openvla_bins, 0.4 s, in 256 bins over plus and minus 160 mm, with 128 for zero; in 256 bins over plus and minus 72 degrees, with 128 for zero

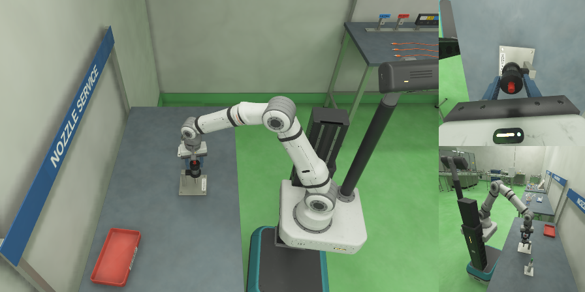R -110 85 1435, 0 70 72, -98 13 -12, 50. Base. Camera 1244, 0 -69 -72

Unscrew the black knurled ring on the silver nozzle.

128 128 128 128 158 159 23 128 128 128
